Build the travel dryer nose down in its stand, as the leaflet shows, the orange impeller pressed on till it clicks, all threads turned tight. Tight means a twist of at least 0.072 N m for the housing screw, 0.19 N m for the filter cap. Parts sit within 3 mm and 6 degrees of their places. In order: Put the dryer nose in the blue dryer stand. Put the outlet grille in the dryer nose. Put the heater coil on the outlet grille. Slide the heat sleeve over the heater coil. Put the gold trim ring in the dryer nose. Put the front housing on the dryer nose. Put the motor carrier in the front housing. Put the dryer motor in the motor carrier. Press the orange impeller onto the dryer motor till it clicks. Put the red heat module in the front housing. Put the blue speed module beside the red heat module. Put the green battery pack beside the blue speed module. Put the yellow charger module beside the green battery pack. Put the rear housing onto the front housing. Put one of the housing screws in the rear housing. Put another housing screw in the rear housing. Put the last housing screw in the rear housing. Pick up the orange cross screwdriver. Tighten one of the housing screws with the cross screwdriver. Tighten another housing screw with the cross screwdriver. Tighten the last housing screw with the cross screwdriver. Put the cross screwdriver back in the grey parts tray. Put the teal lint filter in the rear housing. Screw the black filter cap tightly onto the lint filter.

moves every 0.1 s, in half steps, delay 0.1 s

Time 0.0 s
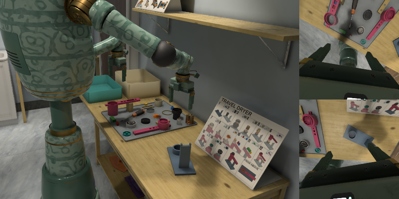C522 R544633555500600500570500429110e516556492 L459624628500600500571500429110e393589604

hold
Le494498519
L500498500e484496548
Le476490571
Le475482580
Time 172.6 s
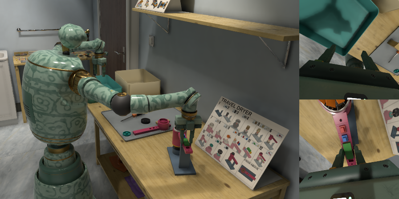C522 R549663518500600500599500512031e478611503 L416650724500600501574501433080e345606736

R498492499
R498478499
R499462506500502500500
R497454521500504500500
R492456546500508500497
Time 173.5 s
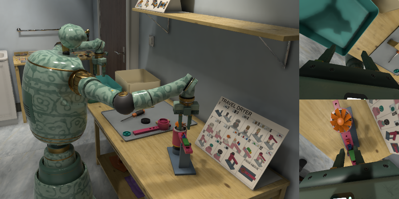C522 R546650535501600500600499500028e482610507 L416650724500600501574501433080e345606736

R481496615502522501500
R482504614502524501500
R482510614502524501500
R482518614500522500500
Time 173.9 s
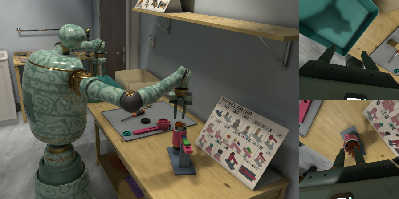C522 R543650556500600500599499485028e488611513 L416650724500600501574501433080e345606736

R481524611500522500500
R483534608502522501500e533508555
R483544603502520501500e530508556
R486558595502518501500
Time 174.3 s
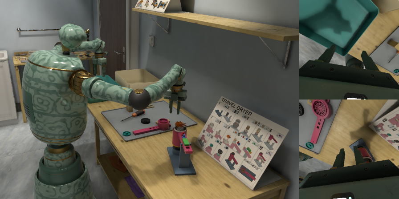C522 R539655580500600500595500470028e496613524 L416650724500600501574501433080e345606736

R487574580500516500500
R491578557501512498500
R495568529
R499548511503502499500
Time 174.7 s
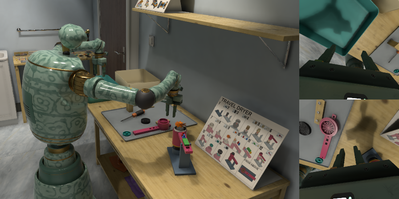C522 R537669597500600499591500459028e500618535 L416650724500600501574501433080e345606736

R499522502
hold
hold
hold
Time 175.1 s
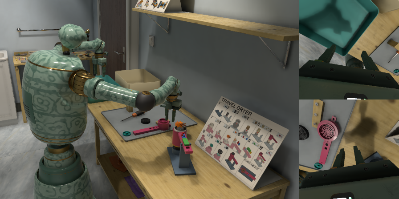C522 R537676598500600500591500458028e500621536 L416650724500600501574501433080e345606736

B500500503
B500500515
B500500532
B500500549
B501500560
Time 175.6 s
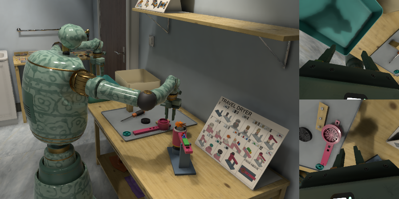C522 R537676605500600500592500462028e503621541 L411650725500600501577501436080e339606735

B501499566
B500499567
B500500562
B501500552
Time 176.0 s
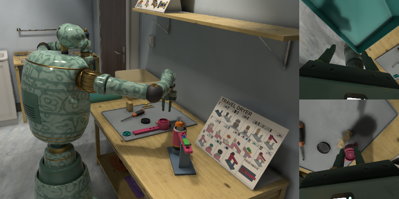C522 R532676639500600500598500482028e513621572 L384650730500600501588501453080e309606723

B501500537
B500500519
hold
hold
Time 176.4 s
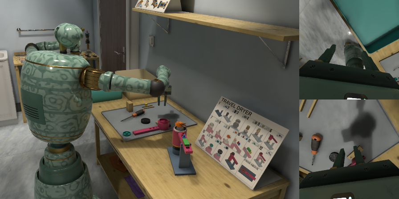C522 R527676653500600500600500491028e514621582 L372650731500600500592500461080e301606718

hold
hold
hold
hold
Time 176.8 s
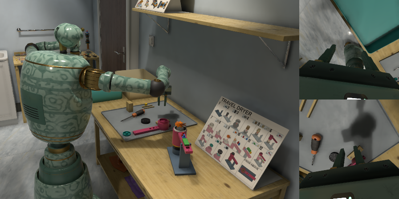C522 R527676653500600500600500491028e514621582 L372650731500600500592501461080e301606719

R489502519500504500500
R475508544500510500500
R461514570500516500500
R452518585500518500500
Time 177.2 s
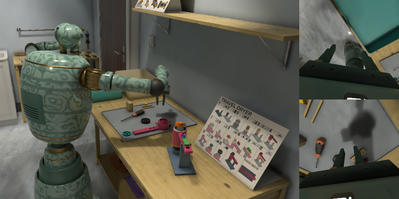C522 R523677661500600500599500484028e514622589 L372650731500600501592501461080e301606719

R450520593500520500500
R449522595500522500500
R447524594500522500500
R447526594503520499500
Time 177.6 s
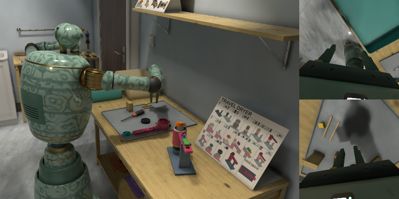C522 R514682678500600499596500471028e510624604 L372650731500600501592501461080e301606719

R450528593503520499500
R454530586501520498500
R463532566500514500500
R475528544503508499500
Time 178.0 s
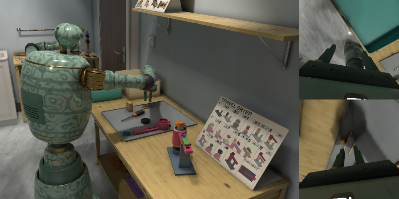C522 R504688697500600499591500458028e501627623 L372650731500600501592501461080e301606719

R489518519503504499500
hold
R500500500
hold
hold
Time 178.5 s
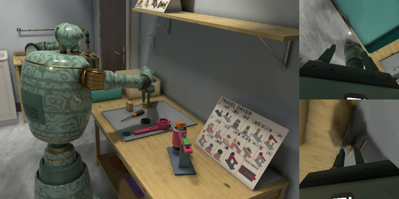C522 R502691701500600500590500456028e496629629 L372650731500600501592501461080e301606719

R502510501500498500500
R505520503500494500500
R503524502
R502520501
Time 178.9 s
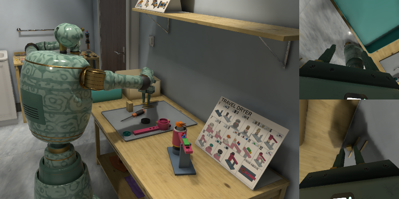C522 R502694702500600500591500458028e495630630 L372650731500600501592501461080e301606719

hold
R500502500
hold
R500500500500500500482
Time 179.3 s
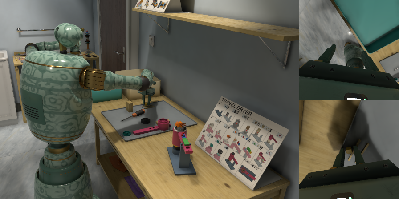C522 R502696702500600500591500458028e495631630 L372650731500600501592501461080e301606719

hold
hold
hold
hold
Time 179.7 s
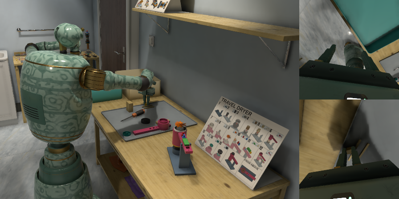C522 R502696702500600500591500458015e495631631 L372650731500600501592501461080e301606719

R499498497500500500494
R499498497500500500504
hold
R500498500
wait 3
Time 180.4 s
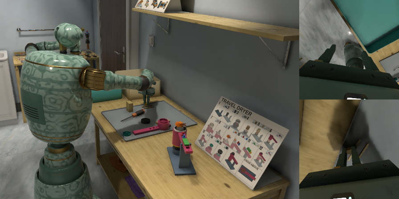C522 R503696702500600500591500458015e495631630 L372650731500600501592501461080e301606719

R500482500
R500466496
R505460480500496500500
R512466458498492499500
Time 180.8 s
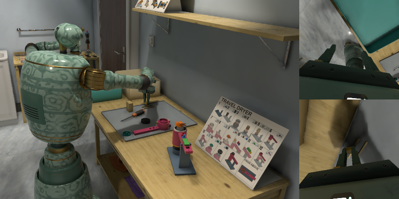C522 R503692701500600500591500459015e496630630 L372650731500600500592501461080e301606719

R521464429496488500500
R530464407494484499500
R532466394494482499500
R534468391494480499500
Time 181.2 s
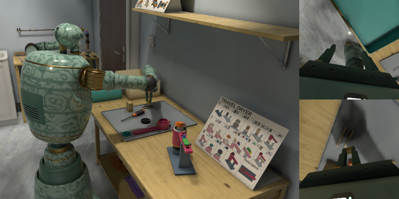C522 R507684686502600498595498468015e505626617 L372650731500600500592500461080e301606719

R534470391494480499500
R534472391494480499500
R532474390492480498500
R532474390492480498500
